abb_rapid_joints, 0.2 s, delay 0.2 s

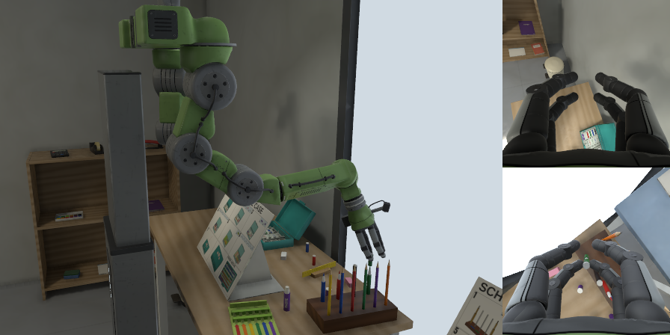R joints 2 -20 62 55 139 91 -82, 556 -273 935, 34 -25 -91, -59 -80 0, 17, tips 18 -16 147, 18 17 147, -18 12 148, -18 -12 148. L joints 55 -5 77 80 131 132 -118, 379 621 1322, 42 61 -67, 90 -35 25, 25, tips 18 21 147, 18 -20 147, -18 -20 147, -18 20 147. Torso joints 837. Base. Camera -227 -1258 1489, 36 90 -24, 93 -37 0
T_ROB_R: MoveAbsJ [2.0,-19.5,61.6,54.6,138.8,90.9,-81.6], vmax, fine, tool0;
T_ROB_R: g_MoveTo 16.8;
T_ROB_R: Set_thumb [18.4,-16.2,146.6];
T_ROB_R: Set_index [18.4,16.6,146.8];
T_ROB_R: Set_middle [-18.4,11.6,148.1];
T_ROB_R: Set_ring [-18.4,-11.9,148.2];
T_ROB_L: MoveAbsJ [54.6,-4.6,76.6,80.4,131.0,132.0,-118.5], vmax, fine, tool0;
T_ROB_L: g_MoveTo 25.0;
T_ROB_L: Set_thumb [18.4,20.5,146.8];
T_ROB_L: Set_index [18.4,-20.5,146.8];
T_ROB_L: Set_middle [-18.4,-20.5,146.8];
T_ROB_L: Set_ring [-18.4,20.4,146.8];
Set_torso [837.3];
Set_base [0.0,0.0,0.0];

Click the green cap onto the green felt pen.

T_ROB_R: MoveAbsJ [2.0,-18.1,57.6,53.5,140.5,85.9,-78.7], vmax, fine, tool0;
T_ROB_R: Set_thumb [18.4,-16.1,146.6];
T_ROB_R: Set_index [18.4,16.5,146.8];
T_ROB_R: Set_middle [-18.4,3.2,145.2];
T_ROB_R: Set_ring [-18.4,-3.2,145.2];
T_ROB_L: g_MoveTo 25.1;
T_ROB_L: Set_thumb [18.4,20.8,147.1];
T_ROB_L: Set_index [18.4,-20.8,146.9];
T_ROB_L: Set_middle [-18.4,-20.8,146.9];
T_ROB_L: Set_ring [-18.4,20.7,146.9];
Set_base [-0.1,0.1,0.0];
